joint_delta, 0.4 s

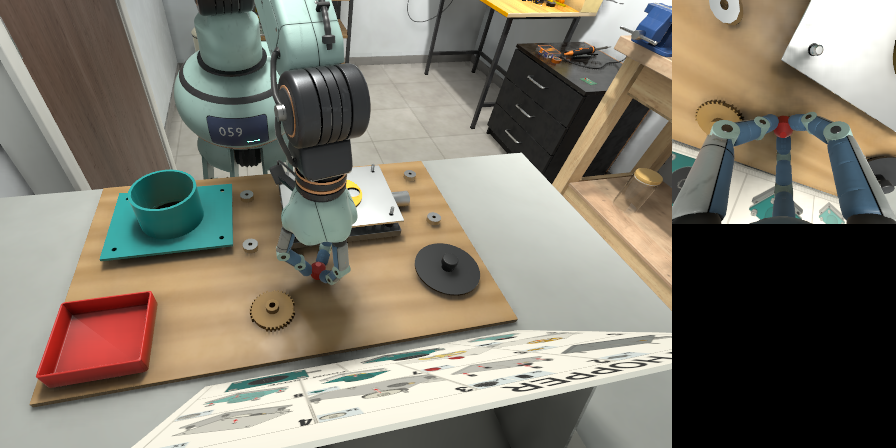R joints -13 43 75 -3 53 -78, 577 140 37, 1 0 -100, -5 100 0, 15, tips 0 -16 145, 13 7 145, -14 8 146. Torso joints 273. Base. Camera 915 94 470, -69 14 -71, 15 99 5

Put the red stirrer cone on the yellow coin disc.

R475398573497531525505t500526484i469482474m533481473
